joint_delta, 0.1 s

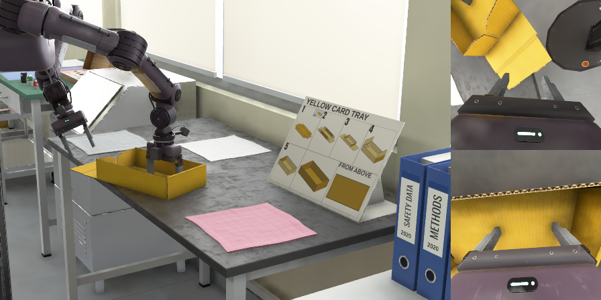R joints 71 8 -116 67 -57 -6 -71, 455 -33 815, 0 0 -100, 68 -74 0, 110. L joints 51 70 -145 130 38 -42 -15, 188 206 861, 38 -18 -91, -92 0 -39, 70. Torso joints 860. Base. Camera 342 -2146 1523, 14 95 -28, 99 -14 0

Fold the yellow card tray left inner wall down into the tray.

R491495496484508505492501 L448520507476556587384500 T498 B500500500
